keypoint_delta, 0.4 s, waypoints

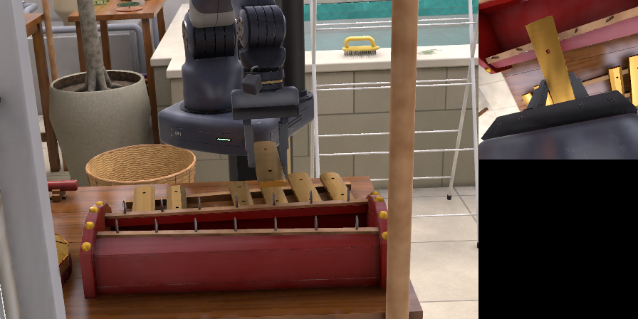R 28 447 1251, 1 99 -16, -100 0 -4, 44. Base. Camera 585, -2 34 94, 100 5 0

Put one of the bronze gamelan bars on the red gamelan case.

R604500394479500496519500501
